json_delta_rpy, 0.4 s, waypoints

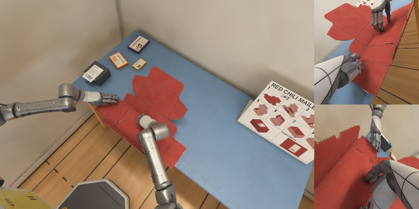R 640 -8 818, 17 0 -99, 13 99 2, 73, tips 11 7 134, 23 95 135, 7 96 135, -11 97 131. L 575 308 800, 4 -4 -100, -81 58 -5, 39, tips 30 -104 101, 29 -155 104, 5 -165 110, -18 -154 109. Base. Camera 367 -247 1828, 38 25 -89, 60 -80 3

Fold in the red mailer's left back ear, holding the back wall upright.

{"right": {"position": {"x": -0.6, "y": -2.4, "z": -12.8}, "rotation": {"roll": 0.2, "pitch": 0.5, "yaw": 0.4}, "grip": 0.71, "thumb": {"thumb_x": -1.0, "thumb_y": 0.2, "thumb_z": 0.2}, "index": {"index_x": 1.8, "index_y": 0.9, "index_z": 0.3}, "middle": {"middle_x": -0.1, "middle_y": -0.6, "middle_z": 0.0}, "ring": {"ring_x": 0.0, "ring_y": 0.3, "ring_z": 0.0}}, "left": {"position": {"x": 54.4, "y": 7.0, "z": -7.9}, "rotation": {"roll": -1.1, "pitch": -2.8, "yaw": -3.6}, "thumb": {"thumb_x": -0.4, "thumb_y": -0.1, "thumb_z": 0.0}, "index": {"index_x": -0.2, "index_y": -0.3, "index_z": -0.2}, "middle": {"middle_x": 0.0, "middle_y": -0.1, "middle_z": -0.3}, "ring": {"ring_x": -0.5, "ring_y": -3.6, "ring_z": -5.5}}}
